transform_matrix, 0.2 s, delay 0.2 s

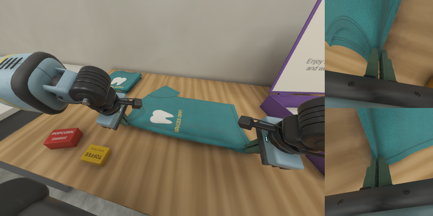R 478 -206 31, 32 1 -95, 95 0 32, 3. L 475 234 31, 31 1 -95, -95 -1 -31, 5. Base. Head 15 42. Camera 241 22 360, 72 19 -67, 26 -97 0
right matrix: -0.007 0.949 0.315 0.478 1.000 0.005 0.009 -0.206 0.007 0.316 -0.949 0.031; gripper: 0.003
left matrix: 0.015 -0.949 0.314 0.475 -1.000 -0.013 0.006 0.234 -0.002 -0.314 -0.950 0.031; gripper: 0.005
base: 0.000 0.000 0.000
head: 0.260 0.732

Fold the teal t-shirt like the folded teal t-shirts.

right matrix: -0.007 0.940 0.340 0.458 1.000 0.004 0.011 -0.207 0.009 0.340 -0.940 0.023; gripper: 0.001
left matrix: 0.015 -0.941 0.338 0.455 -1.000 -0.013 0.006 0.235 -0.001 -0.338 -0.941 0.024; gripper: 0.007
